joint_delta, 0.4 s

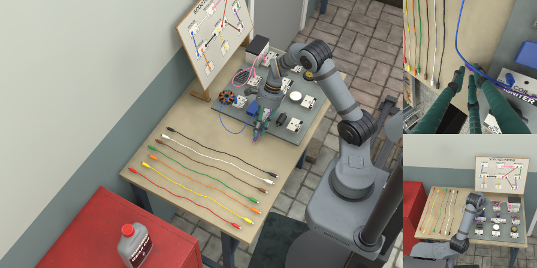R joints 69 -49 44 104 24 54 60, 484 -136 27, 4 46 -89, 84 -50 -23, 24. Torso joints 771. Base. Camera 2 911 1653, 34 -46 -82, -85 -52 -6

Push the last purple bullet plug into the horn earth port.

R499500506499505495498497 B500500500
